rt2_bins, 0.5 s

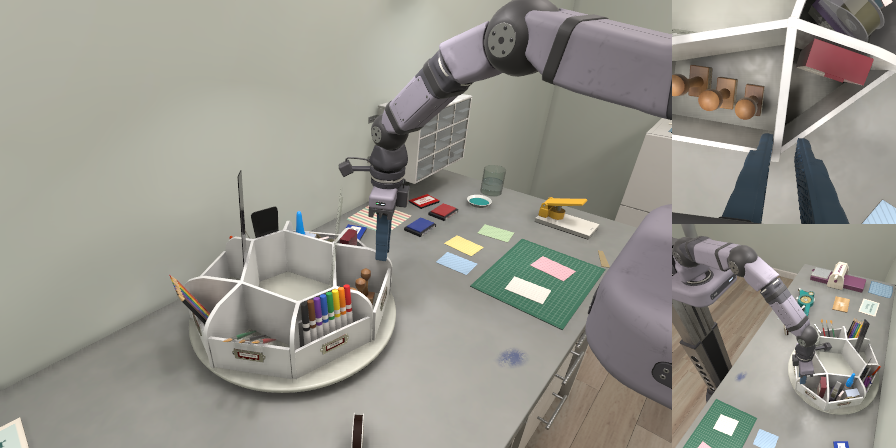R 589 -110 140, 2 0 -100, 48 -88 1, 22. Camera 110 521 666, 61 -62 -50, -72 -70 -1

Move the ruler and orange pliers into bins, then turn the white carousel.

0 138 122 128 127 128 144 211
